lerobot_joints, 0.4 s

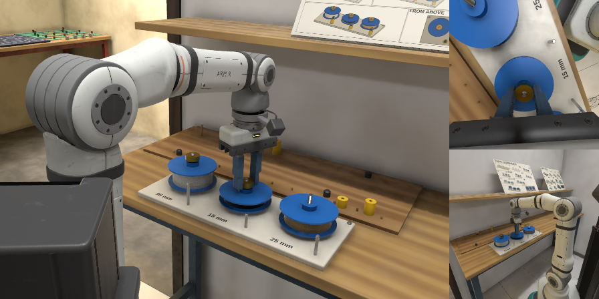R joints 40 -4 103 0 80 112, 355 -245 57, 0 0 -100, -48 88 0, 30. Torso joints 121. Base. Camera -397 -123 438, 92 -9 -38, -9 -100 3
{"j1.pos": 39.7, "j2.pos": -3.7, "j3.pos": 103.3, "j4.pos": -0.1, "j5.pos": 80.3, "j6.pos": 111.7, "grip.pos": 27, "t1.pos": 120.8, "forward.pos": 0.0, "left.pos": 0.0, "turn_left.pos": 0.0}

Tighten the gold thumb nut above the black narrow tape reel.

{"j1.pos": 39.7, "j2.pos": -3.7, "j3.pos": 103.3, "j4.pos": -0.1, "j5.pos": 80.3, "j6.pos": 112.2, "grip.pos": 36, "t1.pos": 120.8, "forward.pos": 0.3, "left.pos": 0.0, "turn_left.pos": 0.0}
